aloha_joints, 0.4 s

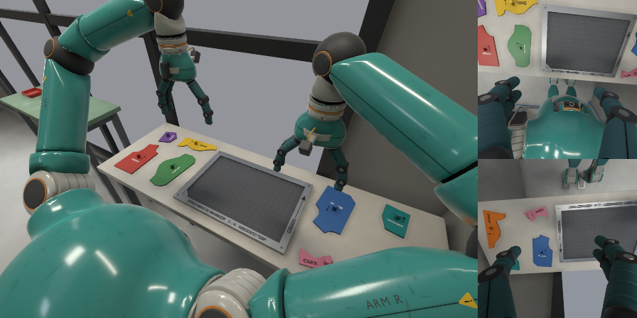R joints 160 87 -93 111 130 -106 -29, 374 -239 262, 0 0 -100, 2 100 0, 115, tips 0 -67 146, 12 65 147, -12 65 147. L joints 159 60 -80 94 -44 108 -11, 368 86 327, 0 0 -100, 4 -100 0, 116, tips 0 67 146, 12 -66 147, -12 -66 147. Torso joints 389. Base. Camera 12 -284 597, 64 39 -66, 50 -86 -2
[2.776, 1.050, -1.403, 1.644, -0.773, 1.888, -0.200, 0.92, 0.000, 0.067, 0.146, 0.012, -0.066, 0.147, -0.012, -0.066, 0.147, 2.795, 1.516, -1.631, 1.940, 2.276, -1.853, -0.503, 0.91, 0.000, -0.067, 0.146, 0.012, 0.065, 0.147, -0.012, 0.065, 0.147, 0.389, 0.000, 0.000, 0.000]

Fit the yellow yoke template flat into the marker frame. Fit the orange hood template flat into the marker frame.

[2.691, 1.152, -1.496, 1.704, -0.862, 1.815, -0.025, 0.70, 0.000, 0.055, 0.146, 0.012, -0.049, 0.147, -0.012, -0.049, 0.147, 2.670, 1.701, -1.588, 2.009, 2.169, -1.866, -0.542, 0.70, 0.000, -0.055, 0.146, 0.012, 0.048, 0.147, -0.012, 0.048, 0.147, 0.388, 0.000, 0.000, 0.000]
